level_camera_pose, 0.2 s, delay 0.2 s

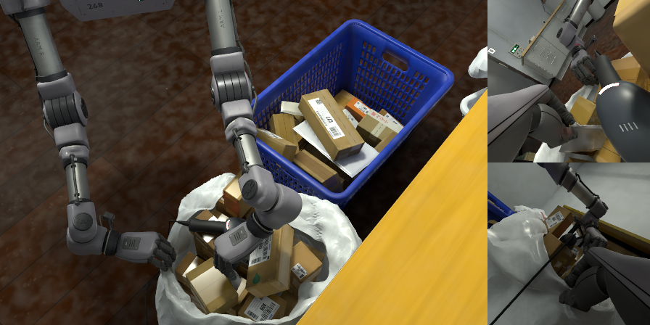R -185 1210 510, 61 79 -10, 79 -61 -3, 1, tips 15 34 126, 21 51 126, 5 50 126, -11 47 121, -29 49 109. L -30 1127 449, -5 95 -30, 96 13 26, 0, tips 15 -37 125, 21 -52 126, 5 -50 126, -11 -47 122, -28 -48 110. Base. Camera 1551, 0 84 55, 100 0 0
R454802377561579490579439497001t500500500i500500500m500500500r500500500l500500500 L492782362495595470596513526000t500500500i500500500m500500500r500500500l500500500 B500500500

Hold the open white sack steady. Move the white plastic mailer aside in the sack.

R454802377561579490579439497000t502519493i499491496m500494497l500499499 L497783366495596471596512524000t501484494i499512495m500504498
